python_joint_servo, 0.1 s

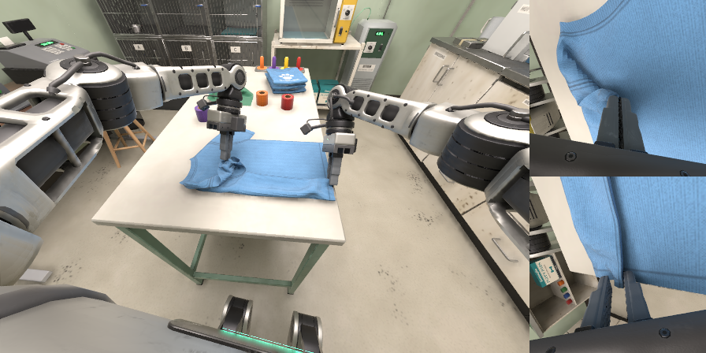R joints 85 7 -101 42 -65 112 -59, 459 -103 868, -63 -6 -78, 77 8 -63, 16. L joints 90 23 -105 53 113 -108 -82, 477 207 885, -53 4 -85, 78 -36 -51, 2. Torso joints 366. Base. Head 11 49. Camera 117 16 1236, 65 13 -75, 20 -98 0
right.servo_j([1.476, 0.115, -1.763, 0.727, -1.138, 1.956, -1.027])
right.gripper.move(0.016)
left.servo_j([1.575, 0.399, -1.828, 0.925, 1.969, -1.881, -1.423])
left.gripper.move(0.002)
torso.move(0.366)
base.move(0.000, 0.000, 0.000)
head.move(0.200, 0.849)

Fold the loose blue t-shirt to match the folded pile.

right.servo_j([1.480, 0.105, -1.764, 0.702, -1.140, 1.966, -1.040])
left.servo_j([1.575, 0.399, -1.829, 0.924, 1.969, -1.882, -1.423])
